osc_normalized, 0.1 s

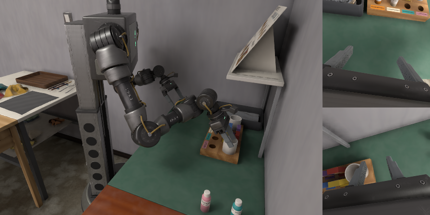R 579 -352 145, 54 -24 -81, -41 -91 -1, 49. L 374 87 123, 55 -35 -75, -53 -85 0, 110. Base. Camera 287 -1082 668, -1 89 -45, 100 1 1

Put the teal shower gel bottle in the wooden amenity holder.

[-0.014, -0.105, -0.007, 0.010, 0.012, -0.015, 0.11, 0.000, 0.000, 0.000, 0.000, 0.000, 0.000, -1.00, 0.000, 0.000, 0.000]
